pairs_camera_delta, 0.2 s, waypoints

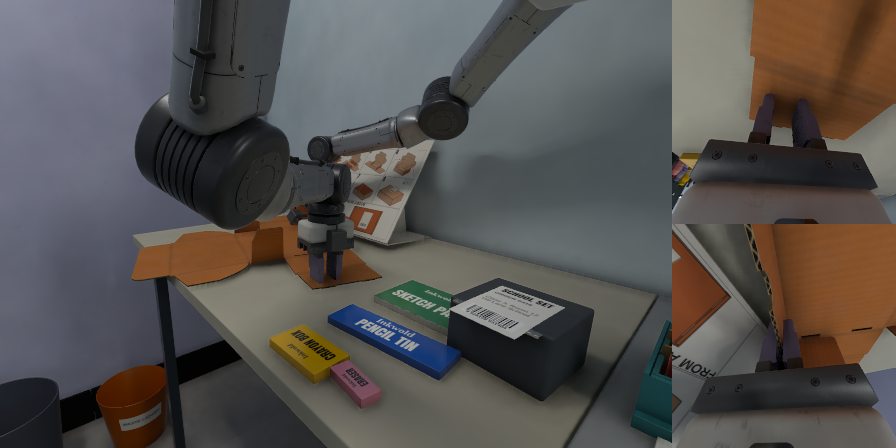R -40 -33 970, -6 96 27, -90 7 -44, 4. L -21 94 661, -3 97 22, 85 -9 52, 25. Base. Camera 260, 1 -97 -23

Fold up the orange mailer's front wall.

R: position x=+3 y=-2 z=+5 rotation rx=+0.2 ry=-0.9 rz=-0.4 grip=-4 | L: position x=+28 y=+8 z=+9 rotation rx=+0.3 ry=-0.4 rz=-1.0 grip=+4 | base forward=+0 left=+0 turn_left=+0.0
